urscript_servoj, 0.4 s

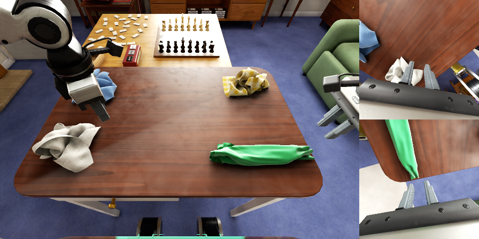R joints 71 87 -77 121 86 -86 -56, 334 -374 912, 0 0 -100, 100 0 0, 26. L joints 115 50 -119 122 99 -74 6, 366 192 942, 0 0 -100, -87 -50 0, 26. Torso joints 396. Base. Head 0 54. Camera 113 0 1259, 58 0 -81, 0 -100 0
servoj([1.2459, 1.5167, -1.3418, 2.1148, 1.5035, -1.4977, -0.9752]) # right
rq_move(194) # right
servoj([2.0021, 0.8808, -2.0721, 2.1330, 1.7250, -1.2931, 0.1114]) # left
rq_move(194) # left
set_torso([0.396])
set_base([0.000, 0.000, 0.0000])
set_head([0.0002, 0.9476])

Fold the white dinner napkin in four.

servoj([1.2548, 1.5093, -1.3217, 2.1395, 1.5356, -1.4784, -0.8430]) # right
rq_move(175) # right
servoj([2.0003, 0.9176, -2.0898, 2.1748, 1.6956, -1.2856, 0.2475]) # left
rq_move(187) # left
set_base([0.000, 0.000, 0.0001])
